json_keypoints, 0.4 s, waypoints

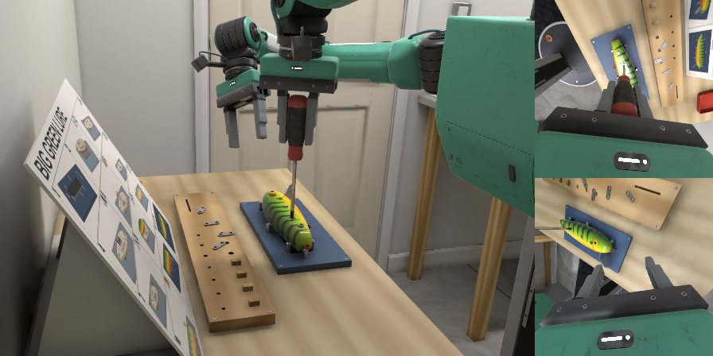R 513 -240 111, 0 49 -87, 50 -75 -43, 70. L 489 -16 175, 0 0 -100, 88 -48 0, 29. Base. Camera 747 725 387, -26 -90 -34, -96 27 3
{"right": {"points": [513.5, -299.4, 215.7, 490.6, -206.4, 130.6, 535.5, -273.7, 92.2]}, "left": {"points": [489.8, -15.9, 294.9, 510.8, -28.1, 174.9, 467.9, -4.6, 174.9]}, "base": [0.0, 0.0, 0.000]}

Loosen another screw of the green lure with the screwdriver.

{"right": {"points": [513.5, -299.5, 215.6, 490.6, -206.6, 130.5, 535.5, -273.9, 92.1]}, "left": {"points": [488.7, -16.7, 301.6, 496.8, -33.5, 181.5, 480.8, 1.7, 181.7]}}
